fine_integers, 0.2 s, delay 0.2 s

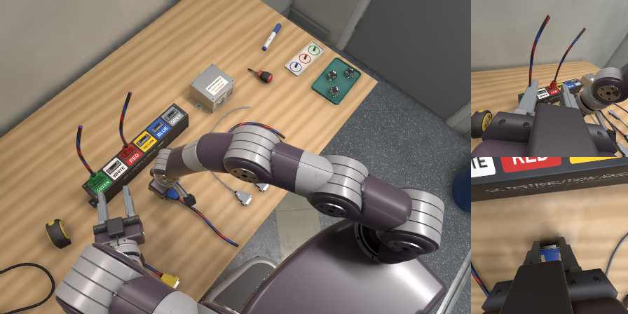R 518 72 27, 14 4 -99, 26 -97 0, 38. L 506 202 232, 90 -40 -18, -40 -91 2, 44. Camera 185 221 1065, 25 -33 -91, -64 -76 10
51761,7188,2656,-30878,-4044,-2186,3802,50636,20228,23221,21797,-4395,18018,4447

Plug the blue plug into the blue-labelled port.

48923,6635,8342,-31037,-3364,870,2812,50611,20228,23228,21799,-4392,18018,4447
